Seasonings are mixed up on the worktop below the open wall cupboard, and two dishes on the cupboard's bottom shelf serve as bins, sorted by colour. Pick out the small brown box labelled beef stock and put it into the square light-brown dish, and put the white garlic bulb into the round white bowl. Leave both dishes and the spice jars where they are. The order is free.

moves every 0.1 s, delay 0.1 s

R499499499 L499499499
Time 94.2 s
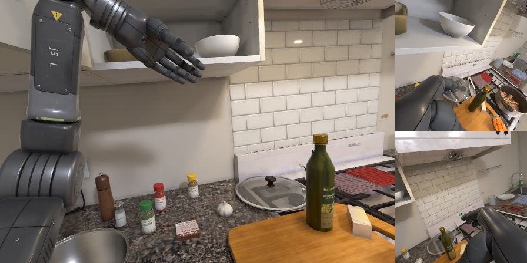C509 R593477270452554569568474568096t515488623i521606624m504606625r487607622l472604602e622530197 L504477340578560482484492402096t515512623i521394624m504394625r487393622l472396602e439521320 E533501

E504510
E512533
E521559
E525572
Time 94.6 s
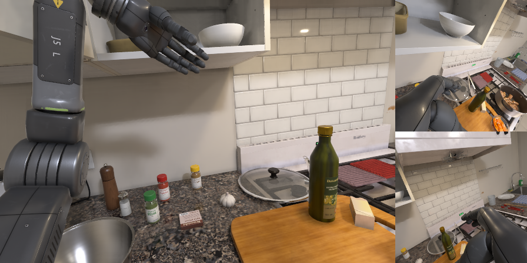C513 R595475268453554570570474567096t515488623i521606624m504606625r487607622l472604602e621528194 L507475340577560480482491402096t515512623i521394624m504394625r487393622l472396602e442519322 E535505

E522563
hold
hold
hold
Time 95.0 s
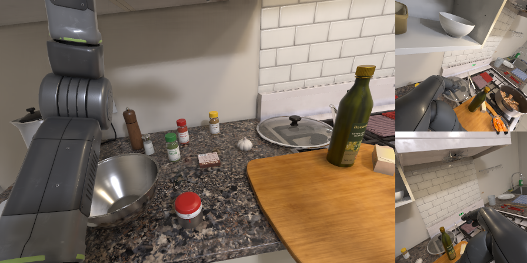C527 R599470262459554574575474561096t515488623i521606624m504606625r487607622l472604602e619523186 L517470341575560474473492404096t515512623i521394624m504394625r487393622l472396602e451514328 E540519

hold
hold
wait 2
L508505501501499502500t500496501i500504501m500504500r500505500l500503502e500500500
L519511504503498504500t500492502m500502500e501500500
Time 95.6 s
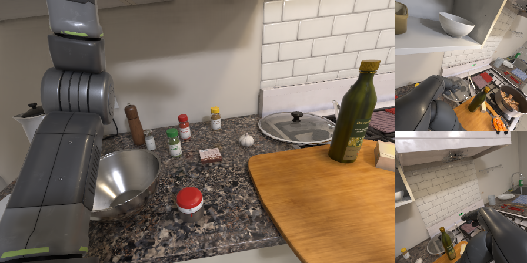C527 R599469262460554574576474560096t515488623i521606624m504606625r487607622l472604602e619522186 L518470341575561474473492404096t515512623i521395624m504394625r487393622l472396602e451514328 E540520

L530518507504496506500t500499500i500501500r500501500l500501501e506502501
L536523508505495507500t499500500i500501500m500502500r500501500l500501500
L540529510506494508500t500502500
L540532512506493509500i500501500r500501500
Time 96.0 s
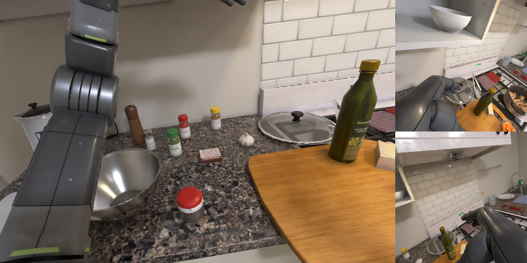C527 R599469262460554574576474560096t515488623i521606624m504606625r487607622l472604602e619522186 L530478345571568481479495402096t515509624i521398625m504397625r487397622l472400605e454514329 E540520

L536534514506492510500
L529536515505491511500
L518539517504490510500
L507541519503490509500
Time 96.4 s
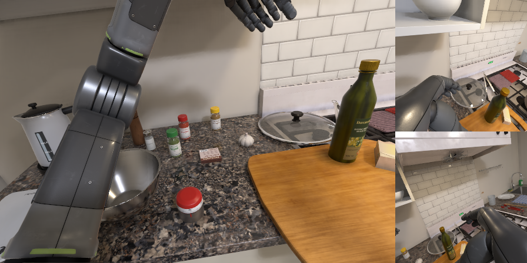C527 R599469262460554574576474560096t515488623i521606624m504606625r487607622l472604602e618522186 L543493351561579494490500400095t515508624i521399625m504398625r488398622l473402606e461516330 E540520

L496542522502489507500
L489542525501488505500
L486539525499489503500
L486532522499491501500
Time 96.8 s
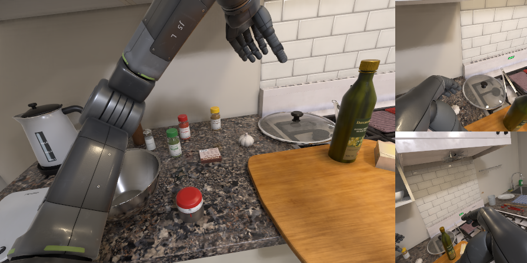C527 R599469261460554574576474560096t515488623i521606624m504606625r487607622l472604602e618522185 L543508359554584504504502400095t515508624i521399625m504398625r488398622l473402606e459523333 E540520

L489523516499494500500
L492516511499496500500
L495508505499498500500
hold
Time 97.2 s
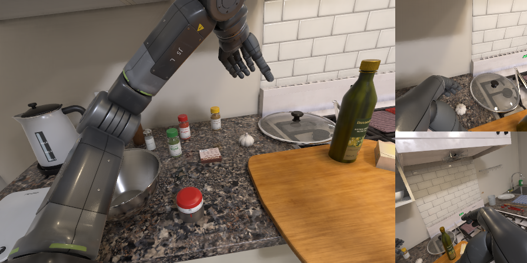C527 R599469261460554574576474560096t515488623i521606624m504606625r487607622l472604602e618522185 L539519367553584508513501401095t515508624i521399625m504398625r488398622l473402606e455529336 E540520

hold
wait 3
L498497499
hold
hold
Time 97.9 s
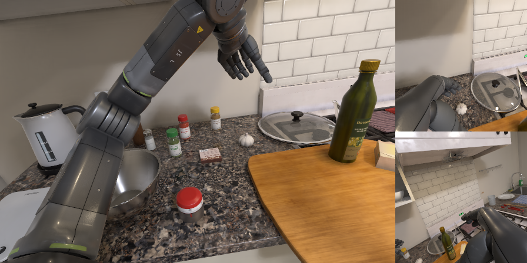C527 R599469261460554574576474560096t515488623i521606624m504606625r487607622l472604602e618522185 L538520367553584508514500401095t515508624i521399625m504398625r488398622l473402606e454529336 E540520

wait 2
R499498499
R498495498e500497500 L499500499e500500500
R498492498e499495500 Le499498500
R498490498e499492499 L499499499e498497499
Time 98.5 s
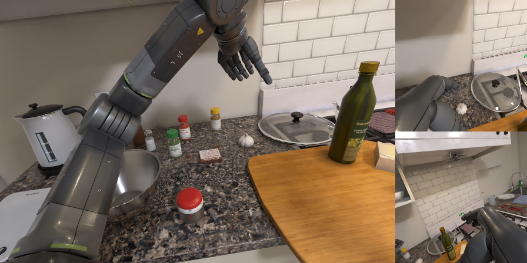C527 R599469262460554574576474560096t515488623i521606624m504606625r487607622l472604602e619523186 L538521368553584508514500401095t515508624i521399625m504398625r488398622l473402606e455531336 E540520

R499490499e498492499 Le497496500
R498487499e498489498 L500499500e495493498
R499486499e497488498 Le494493498
R498482499e497484498 Le493490497
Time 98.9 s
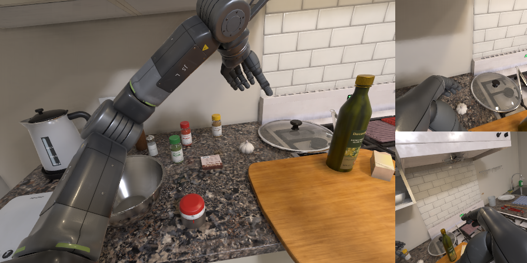C526 R601470264460554574576474560096t515488623i521606624m504606625r487607622l472604602e620524188 L541526370553584508514500401095t515508624i521399625m504398625r488398622l473402606e455534338 E540520

R499482499e497484497 Le493491498
R498479499e497481497 L499499499e492489497
R500480499e497482497 Le492489497
R499477499e497479497 Le492488497
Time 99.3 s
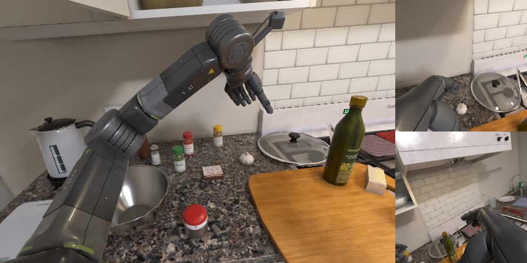C525 R603471267460554574576474560096t515488623i521606624m504606625r487607622l472604602e621526190 L544535374553584508514500401095t515508624i521399625m504398625r488398622l473402606e456538341 E540520

R500478500e497479496 Le492487497
R499476500501500499500e497478496 Le492486497
R500476499e497477497 Le492486497
R499475499e496476498 Le493486497
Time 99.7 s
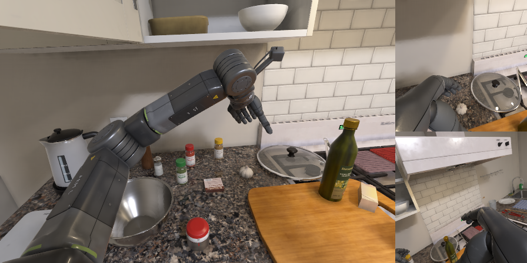C523 R606473270460554574576474560096t515488623i521606624m504606625r487607622l472604602e623526192 L547544377553584507513500401095t515508624i521399625m504398625r488398622l473402606e456542343 E540520

R499475500e496476499 Le494487497
R499475500e496476500 Le494488498
R499474499e496475500 L499498499e494487498
R499476499e497477500 Le495487498
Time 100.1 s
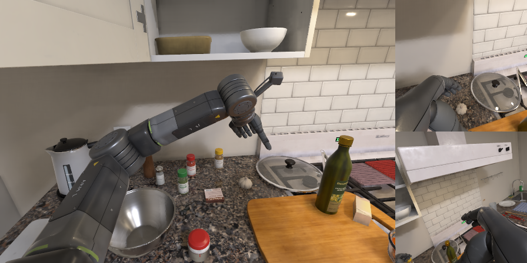C522 R609472274460554574576473560096t515488623i521606624m504606625r487607622l472604602e624527195 L550555381553584507513500401095t515508624i521399625m504398625r488398622l473402606e456548346 E540520

R499477499500500500500e497477500 Le495487498
R500478499e498479499 L499498499e495487498
R500480500e499480499 Le496488498
R500480500e500480499 Le496487498
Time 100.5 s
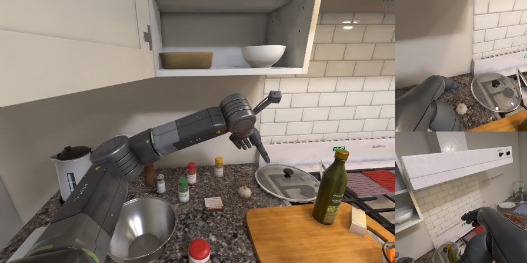C521 R611472275460554574576474560096t515488623i521606624m504606625r487607622l472604602e624526196 L551562382553584507513500401095t515508624i521399625m504398625r488398622l473402606e455550346 E540520

R499481499e500480497 Le495486498
R499482498e500481497 L499499499e496486499
R499485499e500484499 Le497489499
R499486499e500486500 Le498491499
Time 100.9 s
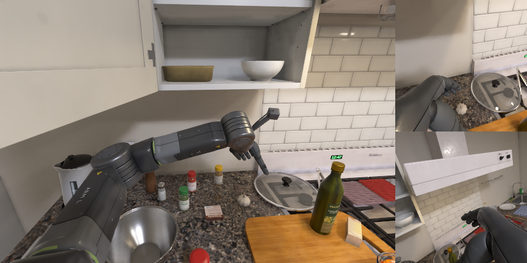C520 R612474277460554574576474560096t515488623i521606624m504606625r487607622l472604602e625527197 L552571384553584507513500401095t515508624i521399625m504398625r488398622l473402606e454554347 E540520

R499487499e500488501 L499498499e498493500
R499489498e500490501 Le499494500
R499491499e500492501
R499494499
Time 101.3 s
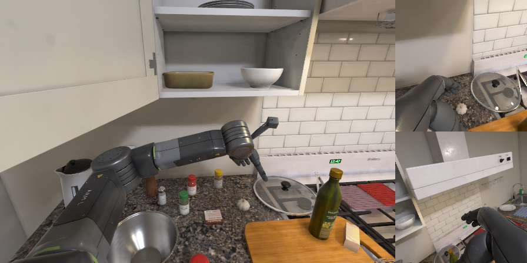C520 R613475277460554574576473560096t515488623i521606624m504606625r487607622l472604602e625528197 L553577384553584507513500401095t515508624i521399625m504398625r488398622l473402606e454557347 E540520

hold
hold
hold
L499499500
L500507504501498501500
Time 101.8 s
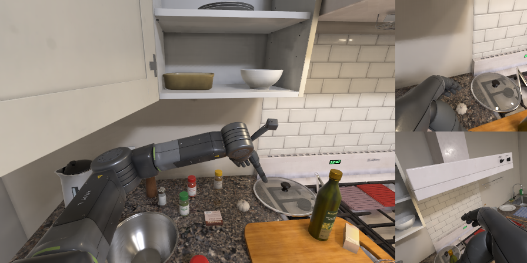C520 R613475278460554574576473560096t515488623i521606624m504606625r487607622l472604602e625528197 L553578384553584507513500401095t515508624i521399625m504398625r488398622l473402606e454557347 E540520

L501517510502497502500
L502528516503496503500
L502535520503495503500
L502541523504493503500
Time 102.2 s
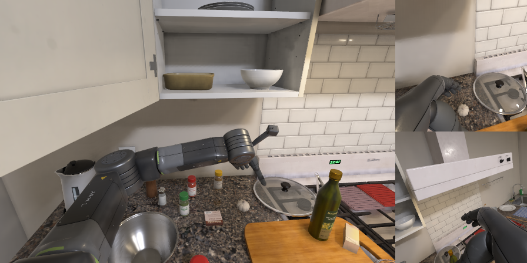C520 R613474278460554574576473560096t515488623i521606624m504606625r487607622l472604602e625528197 L553584388551586511517503401095t515508624i521399625m504398625r488398622l473402606e455559348 E540520

L502544524504493503500
L501545525503494502500
L500545525502494502500
L498545524502495501500
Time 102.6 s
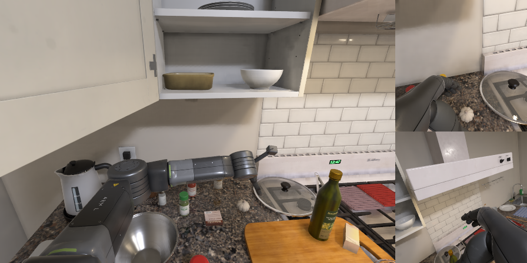C520 R613475278460554574576473560096t515488623i521606624m504606625r487607622l472604602e625528197 L554602398546587519525508403095t515509624i521399625m504398625r488398622l473402606e461566348 E540520

L498545523501495501500
L497541520500496500500
L497534516500497500500
L497526511500498500500
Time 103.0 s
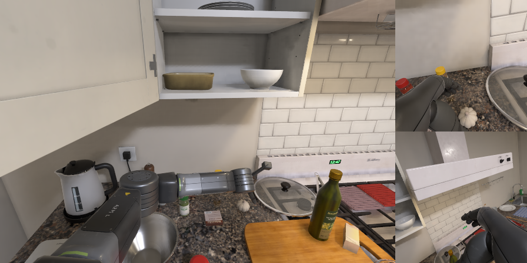C520 R613474277460554574576473560096t515488623i521606624m504606625r487607622l472604602e625528197 L554620408543588522531509405095t515509624i521399625m504398625r488398622l473402606e466573346 E540520

L498518506
L499508503500499500500
hold
hold
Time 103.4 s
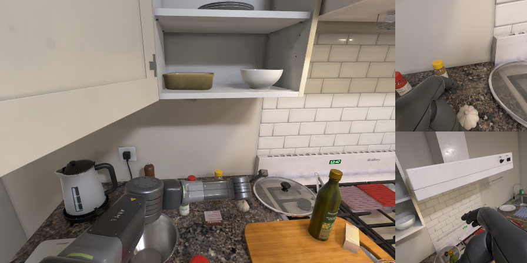C520 R613474277460554574576473560096t515488623i521606624m504606625r487607622l472604602e625528197 L553629411542588523533509406095t515509624i521399625m504398625r488398622l473402606e468577346 E540520

hold
L501508501t500494500i500507500m500506500r500506500l500506503
L502519503t500488500i500513500m500511500r500511500l500511504
L502525504499499500500t500488500i500513500m500512500r500512500l500512503
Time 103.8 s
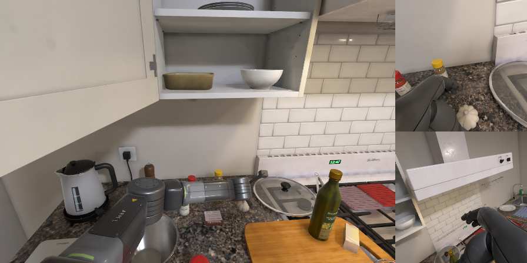C520 R613474277460554574576473560096t515488623i521606624m504606625r487607622l472604602e625528197 L553630412542588523533509406092t515507624i521401625m504400625r488399622l473404606e469577346 E540520

L502523504499499500500t500489500i500512500m500512500r500512500l500512501
L501519502t500488500i500513500m500512500r500512500l499506499
L500515501t500488500i500513500m500512500r500512500
L499510500t500489500i500507500m500512500r500512500l499504499
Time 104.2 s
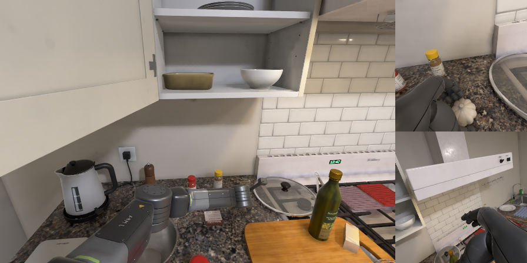C520 R613475277460554574576474560096t515488623i521606624m504606625r487607622l472604602e625528197 L554640413542588522534508406055t515489625i521421625m504418625r488417622l473422610e473581344 E540520

L499507499t500491500i500498500m500505500r500505500l500503500
Lt500498500i500502500m500500499r500505500l500504500
Lt500490498i499508499m500502499
Lt500482497i499513498m500505499
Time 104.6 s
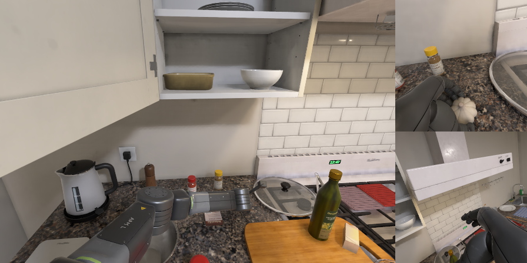C520 R613474277460554574576473560096t515488623i521606624m504606625r487607622l472604602e625528198 L554643414542588523534508406050t516486625i521422625m504422625r488426622l472425609e475583344 E540520

Lt500479496i499513498m500506499
Lt500478496i500514498m500507499r500501500l500501500
Li500515498r500502500l500502500
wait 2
L500491498
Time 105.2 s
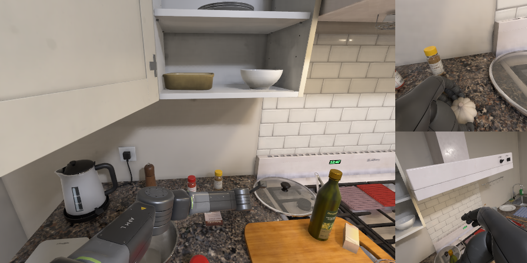C520 R613474278460554574576473560096t515488623i521606624m504606625r487607622l472604602e625528197 L554643414542588523534508406047t516485624i522423626m504422625r488430622l472428609e475583344 E540520

L501481496500501500500
L503468494499502500500
L505461491499504501500
L508451488499506501500
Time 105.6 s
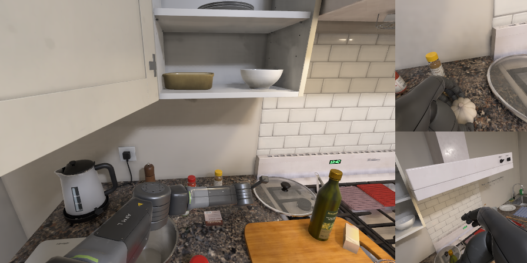C520 R613474277460554574576474560096t515488623i521606624m504606625r487607622l472604602e625528197 L555635412542588521532507406047t515485624i522424626m504422625r488430622l472428609e473580344 E540520

L511446485499508502500
L513444484498509502500
L515444484498511502500
L515443483499513501500
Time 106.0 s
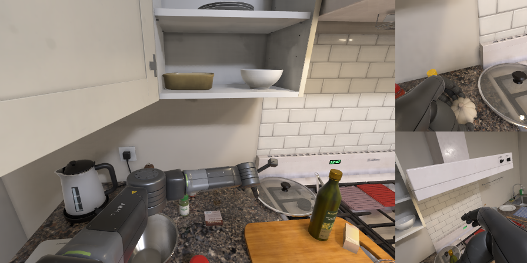C520 R613474277460554574576473560096t515488623i521606624m504606625r487607622l472604602e625528197 L560614406542590515521506403047t515485624i522424626m504422625r488430622l472428609e470571347 E540520

L515443482500514501500
L514445482500514501500
L514444481501515500500
L513443481502517500500
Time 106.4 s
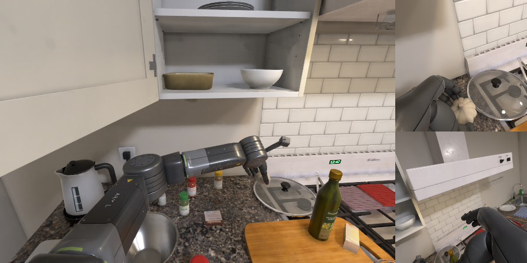C520 R613474277460554574576473560096t515488623i521606624m504606625r487607622l472604602e625528197 L566595400542590508505506400047t515485624i522424626m504422625r488430622l472428609e470561347 E540520

L511444481504518499500
L509446481505519498500t502478496i499514497
L508448481507519497500
L506452483508518496500
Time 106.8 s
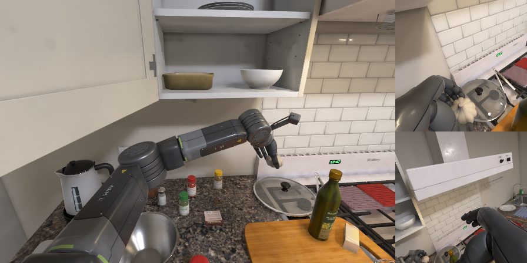C520 R613474277460554574576473560096t515488623i521606624m504606625r487607622l472604602e625528197 L571570391545589501477512403047t515485624i522424626m504422625r488430622l472428609e470553347 E540520

L504455485509517495500
L503458487510516494500
L503459488512516493500
L502461489513515493500
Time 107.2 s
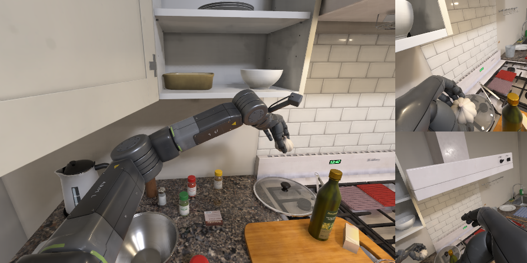C520 R613474277460554574576473560096t515488623i521606624m504606625r487607622l472604602e625528197 L574555386550587501459524412047t515485624i521424625m504423625r488430622l472428609e467548347 E540520

L501462491514514492500
L501461492514512491500
L501462494514510489500
L501460497515508488500
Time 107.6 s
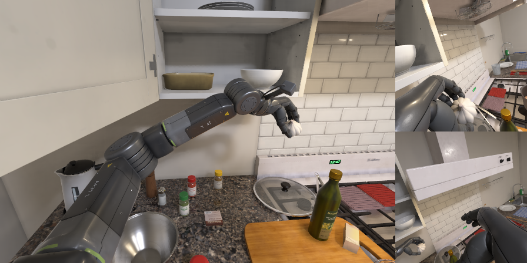C520 R613474277460554574576473560096t515488623i521606624m504606625r487607622l472604602e625528197 L575538382561579507447547430047t515485624i521424625m504423625r488430622l472428609e464547347 E540520

L501460500515505487500
L501458504514502486500
L501458508513500485500
L501457512512496484500
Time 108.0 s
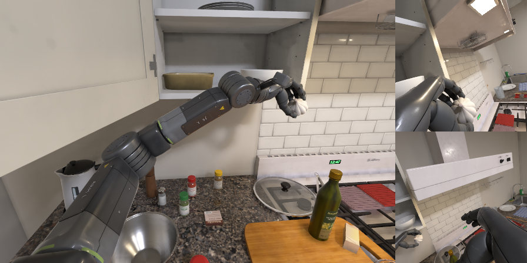C520 R613474277460554574576473560096t515488623i521606624m504606625r487607622l472604602e625528197 L577521384574565518453569445047t515485624i521424625m504423625r488430622l472428609e463547347 E540520

L500458516510493484500
L500462518507492485500
L500467519504491487500
L500475516502492490500
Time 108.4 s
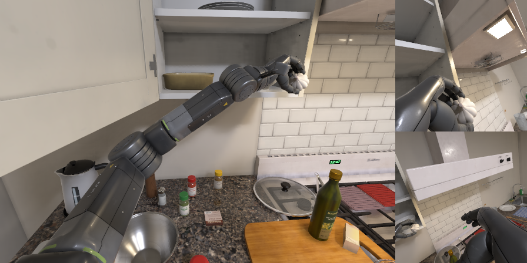C520 R613474278460554574576473560096t515488623i521606624m504606625r487607622l472604602e625528197 L577505391583545532473583451047t515485624i521424625m504423625r488430622l472428609e466547347 E540520

L499482512501494493500t503478496i499514497
L499491507
L499496502500498499500
hold
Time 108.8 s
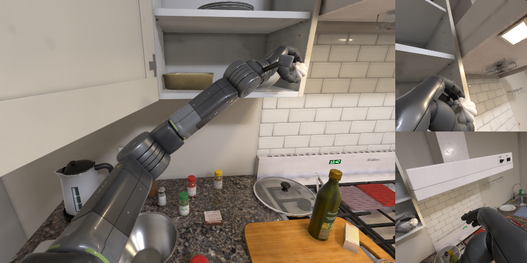C520 R613475277460554574576474560096t515488623i521606624m504606625r487607622l472604602e625528197 L578499396584538538483585450047t516485624i521424625m504423625r488430622l472428609e471547347 E540520

hold
hold
hold
L495492505499498497500
L492484513497495493500
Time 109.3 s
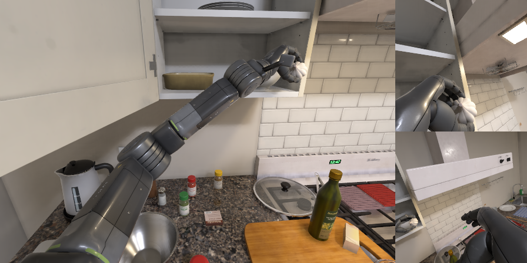C520 R613474277460554574576473560096t515488623i521606624m504606625r487607622l472604602e625528197 L578499396584538539484585450047t516485624i521424625m504423625r488430622l472428609e472547347 E540520

L490476523495492491500
L491473530493489490500
L492473537491487491500t500478496m501506499
L494478541489486494500
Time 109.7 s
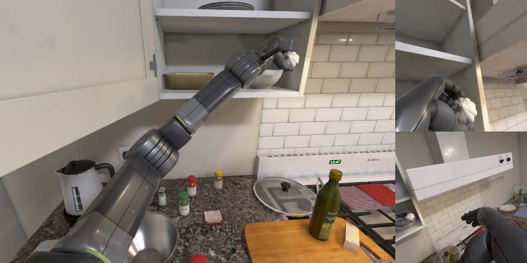C520 R613474277460554574576473560096t515488623i521606624m504606625r487607622l472604602e625528197 L574489407583531546501582443047t516485624i521424625m504423625r488430622l472428609e477545346 E540520

L491487540489487500500
L486495536490487505500
L480500530492488511500
L479503525494490515500
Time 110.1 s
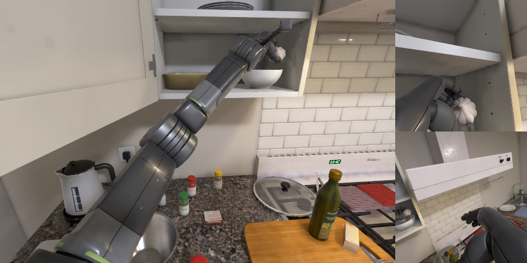C520 R613475277460554574576474560096t515488623i521606624m504606625r487607622l472604602e625528197 L570486423574540554510573432047t515485624i521424625m504423625r488430622l472428609e487534340 E540520

L482509519496492517500
L487516514498493518500
L493521510499495516500
L496521508500496513500
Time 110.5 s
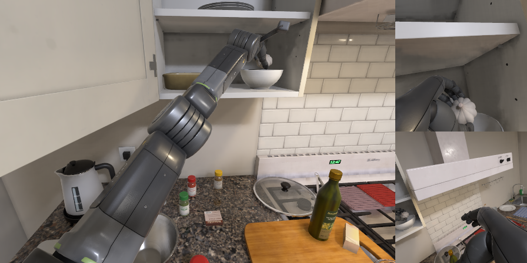C520 R613474277460554574576473560096t515488623i521606624m504606625r487607622l472604602e625528197 L564492431556558559501571429047t515485624i521424625m504423625r488430622l472428609e494524334 E540520

L498520505500498510500
L498518504500498508500
L498515502500499506500
L498512501500499505500
